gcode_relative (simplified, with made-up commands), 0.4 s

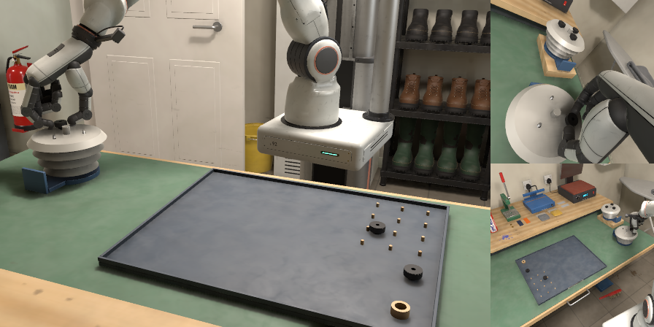R 622 -361 925, 1 -1 -100, 86 -51 1, 14, tips 26 40 154, 25 88 157, 9 63 99, -14 58 88, -31 57 80. Base. Camera 1359 527 1263, -81 -46 -36, -50 87 0

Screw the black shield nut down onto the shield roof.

G91 G1 X0.0 Y0.0 Z0.0 A0.0 B0.0 C0.0 S5.4
M100 (thumb) -16.0 8.1 0.2
M100 (index) 15.4 -6.8 0.2
